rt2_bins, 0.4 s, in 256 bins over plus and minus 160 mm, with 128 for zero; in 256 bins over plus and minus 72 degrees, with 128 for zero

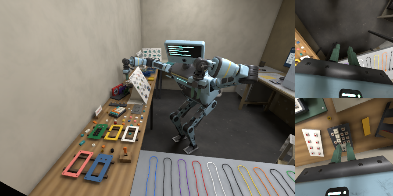R 544 -564 106, -1 -1 -100, 65 76 -1, 17. L 434 383 252, -1 0 -100, -34 94 0, 26. Base. Camera 1081 912 645, -43 -78 -46, -87 49 -1

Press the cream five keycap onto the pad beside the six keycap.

0 126 127 94 128 128 129 255 128 128 128 128 128 128 195 128 128 128
